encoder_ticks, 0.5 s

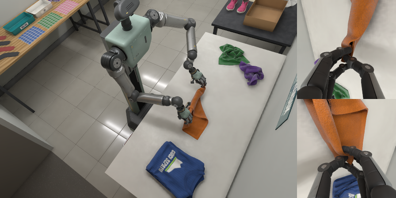R joints 12 2 -13 96 2 -86 11, 608 -163 895, 38 0 -93, 93 0 38, 1, tips 0 -4 143, 23 -3 143, 0 15 148, -23 -11 141. L joints 51 49 -83 110 -42 -60 123, 554 205 891, 59 6 -80, -80 -4 -60, 0, tips 0 1 142, 23 3 142, 0 -16 150, -23 10 140. Torso joints 848. Base. Camera 873 -750 2266, -39 37 -84, 82 56 -14
2190,2072,1903,3143,2065,1068,2178,1,0,-4,143,23,-3,143,0,15,148,-23,-11,141,2628,2602,1109,3302,1573,1367,3451,0,0,1,142,23,3,142,0,-16,150,-23,10,140,848,0,0,2048

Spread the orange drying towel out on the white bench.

2258,2050,1918,2958,2059,1177,2170,0,0,13,132,23,-8,141,0,-4,141,-23,-11,141,2640,2544,1057,3157,1683,1435,3363,0,0,-15,132,23,3,141,0,9,140,-23,10,140,848,0,0,2048
